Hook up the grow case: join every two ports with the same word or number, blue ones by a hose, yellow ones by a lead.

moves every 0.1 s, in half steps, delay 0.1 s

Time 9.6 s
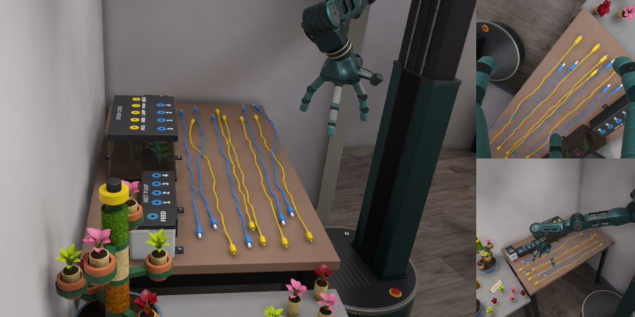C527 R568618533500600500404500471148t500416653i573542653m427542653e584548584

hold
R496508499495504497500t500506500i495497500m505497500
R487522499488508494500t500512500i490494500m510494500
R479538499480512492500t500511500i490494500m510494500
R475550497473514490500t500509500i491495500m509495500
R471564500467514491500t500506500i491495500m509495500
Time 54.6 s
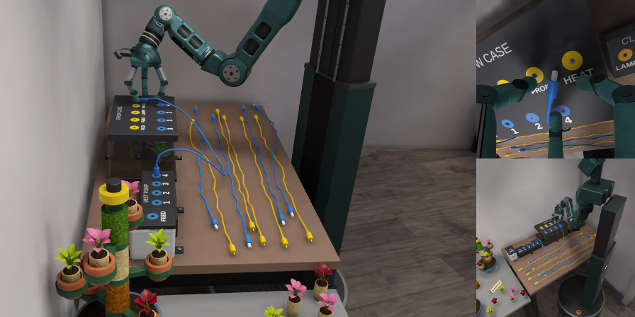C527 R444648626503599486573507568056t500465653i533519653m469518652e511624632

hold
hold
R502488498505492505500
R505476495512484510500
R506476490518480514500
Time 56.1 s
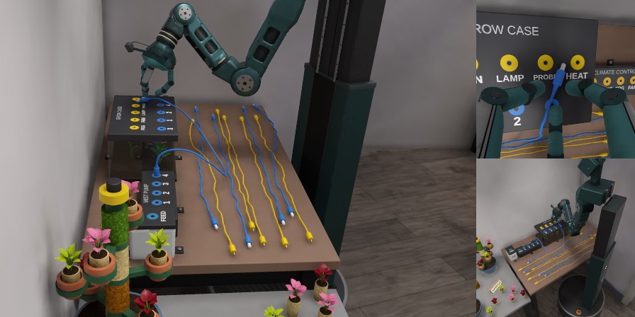C527 R447641623471594516534494594031t500476652i520512653m479512652e520628625

R511498493520474516500t500504499i494497498m506496498
R511498493520474516500t500509496i488493494m512493494
R509498494520474516500t500498501i503502501m498501501
R506500492520474516500
R505502493520476516500
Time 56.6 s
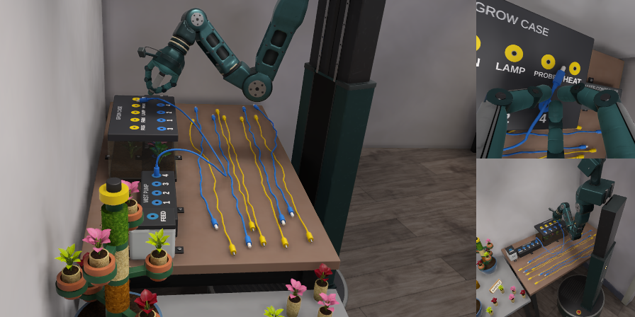C527 R450641621453585524513479597010t500485649i510506648m489506648e529631622

R502504491518478514500
R501504487513484511500
R500504492508492506500
hold
hold
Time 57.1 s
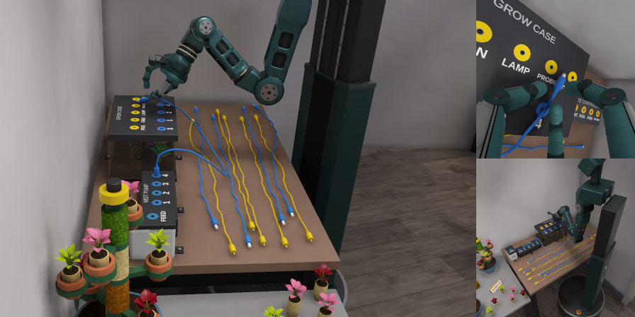C527 R450641619440575526500467595027t500478652i519511652m481511652e537633621

hold
R492506510500494502500
R484512520501490504500
R479516527501488504500
R479516527501488504500
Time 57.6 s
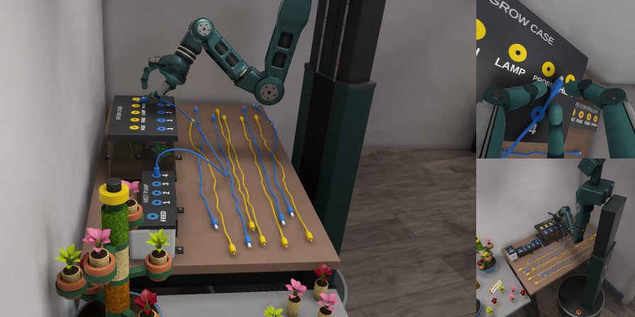C527 R448642621438574524497467594027t500478652i519511652m481511652e537633622

R480520519503492503500
R482526510
R489524505
R494518501
hold
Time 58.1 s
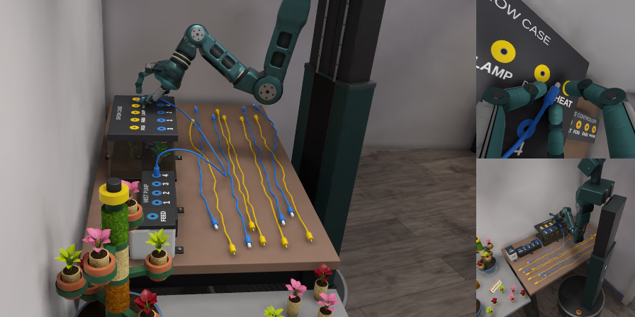C527 R443648625435573522493465594027t500478652i519511652m481511652e537633623

R500502500
hold
Rt500505500i496498500m504498500
hold
Rt500505500
Rt500501500i499500500m501500500
